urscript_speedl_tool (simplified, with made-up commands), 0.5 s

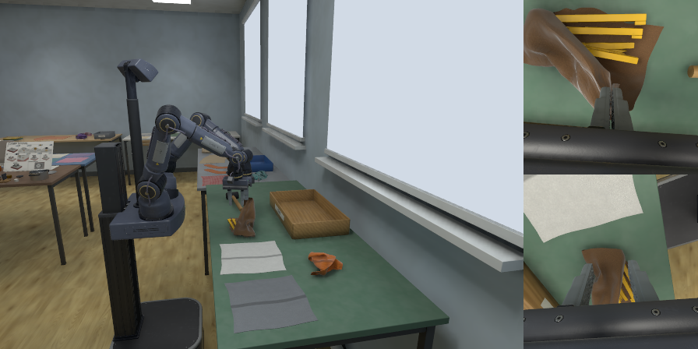R -116 486 1375, 1 99 10, -100 0 7, 42. L -82 539 1605, 2 100 0, -21 1 98, 2. Base. Camera 688, 0 25 97, 100 0 0

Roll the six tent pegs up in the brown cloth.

right: speedl(in_tool([0.000, 0.000, 0.000, 0.00, 0.00, 0.00]), a=5)
right: rq_move(158)
left: speedl(in_tool([-0.090, 0.004, 0.009, 0.01, -0.13, 0.19]), a=5)
left: rq_move(242)
set_base([0.000, 0.000, 0.000])
